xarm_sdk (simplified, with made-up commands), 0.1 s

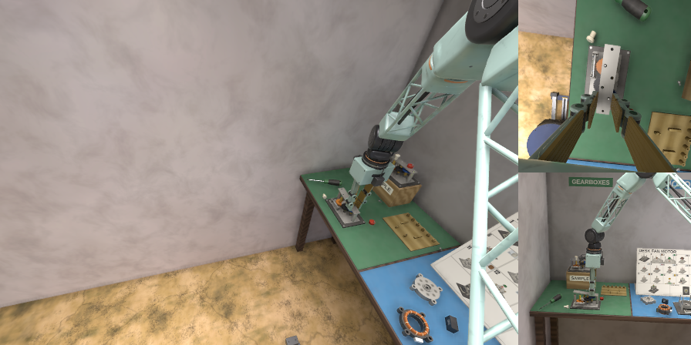R 796 215 917, 2 1 -100, 69 -72 1, 30. Camera 53 255 1598, 66 41 -63, 53 -85 0
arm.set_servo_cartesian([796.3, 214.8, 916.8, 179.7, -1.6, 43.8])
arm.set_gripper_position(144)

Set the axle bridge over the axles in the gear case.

arm.set_servo_cartesian([796.7, 215.0, 916.1, 179.7, -1.5, 43.8])
arm.set_gripper_position(82)
